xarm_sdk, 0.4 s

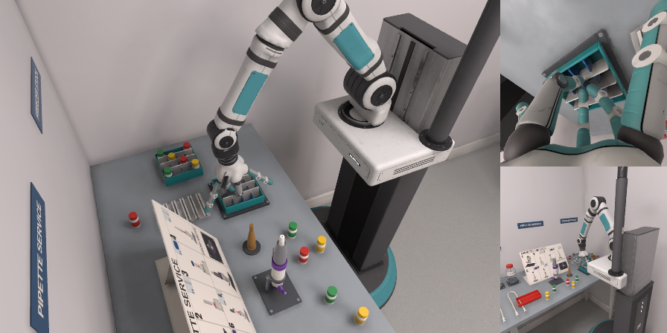R 475 -26 72, -13 -1 -99, 3 -100 1, 10, tips 0 -13 147, 111 -36 131, 8 11 147, -8 10 147, -109 -35 133. Base. Camera 730 696 947, -27 -65 -71, -92 39 0
arm.set_servo_cartesian([475.4, -25.6, 72.0, 179.5, 7.7, 1.5])
arm.set_gripper_position(53)
arm.move_thumb(0.0, -12.8, 146.7)
arm.move_index(111.1, -36.2, 130.9)
arm.move_middle(7.8, 10.7, 146.8)
arm.move_ring(-7.7, 10.2, 146.5)
arm.move_little(-108.6, -35.3, 133.1)
base.move(0.0, 0.0, 0.0)

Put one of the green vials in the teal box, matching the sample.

arm.set_servo_cartesian([461.4, -4.9, 103.2, 178.1, -4.9, 15.6])
arm.set_gripper_position(176)
arm.move_thumb(0.0, -24.2, 146.7)
arm.move_index(112.5, -37.1, 129.5)
arm.move_middle(14.5, 19.6, 146.7)
arm.move_ring(-14.2, 20.3, 146.3)
arm.move_little(-112.3, -36.6, 129.4)
base.move(-0.1, 0.0, 0.0)
